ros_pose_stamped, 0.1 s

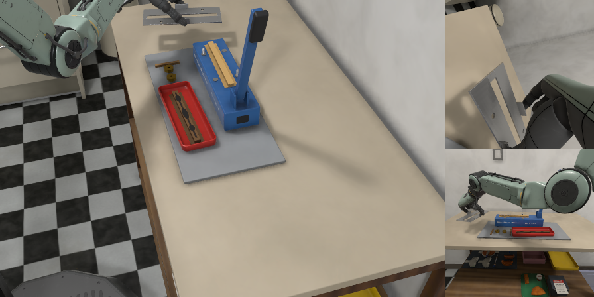R 561 551 107, 63 -11 -77, 21 98 3, 53, tips 20 7 149, 19 104 150, 8 54 76, -13 52 67. Camera 263 -754 838, 22 69 -69, 95 -31 -1
pose: {position: {x: 0.5608, y: 0.5505, z: 0.1072}, orientation: {x: 0.102, y: 0.935, z: -0.021, w: 0.339}}
gripper: {position: 0.0530}
thumb: {thumb_x: 0.0204, thumb_y: 0.0071, thumb_z: 0.1489}
index: {index_x: 0.0193, index_y: 0.1042, index_z: 0.1500}
middle: {middle_x: 0.0084, middle_y: 0.0542, middle_z: 0.0759}
ring: {ring_x: -0.0133, ring_y: 0.0516, ring_z: 0.0673}

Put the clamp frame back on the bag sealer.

pose: {position: {x: 0.5670, y: 0.5117, z: 0.1240}, orientation: {x: 0.174, y: 0.924, z: -0.052, w: 0.336}}
gripper: {position: 0.0378}
thumb: {thumb_x: 0.0194, thumb_y: 0.0271, thumb_z: 0.1479}
index: {index_x: 0.0205, index_y: 0.0847, index_z: 0.1490}
middle: {middle_x: 0.0084, middle_y: 0.0543, middle_z: 0.0759}
ring: {ring_x: -0.0133, ring_y: 0.0517, ring_z: 0.0672}
